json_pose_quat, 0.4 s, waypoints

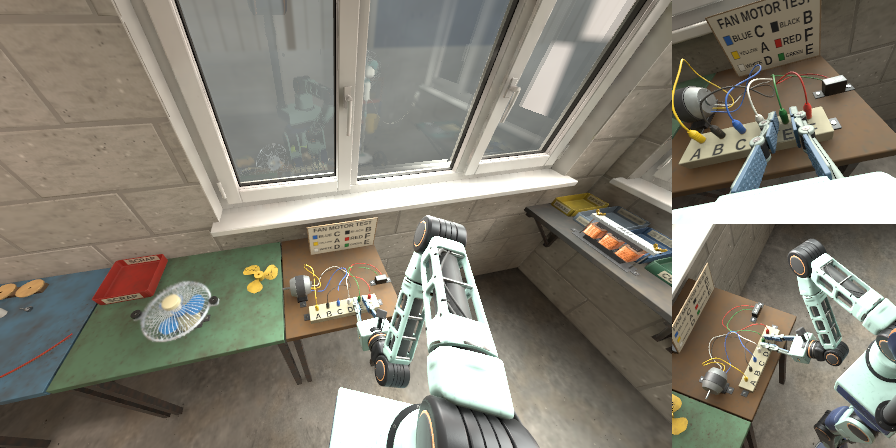R 417 141 809, 84 34 -43, 39 -92 3, 22. Base. Camera 1 151 1582, 72 14 -68, 19 -98 0
{"arm": {"position": [0.417, 0.141, 0.809], "rotation": [0.096, -0.827, -0.176, -0.526], "gripper": 0.022}, "base": [0.000, 0.000, 0.000]}

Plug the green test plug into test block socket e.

{"arm": {"position": [0.440, 0.150, 0.899], "rotation": [0.061, -0.925, -0.193, -0.320]}}
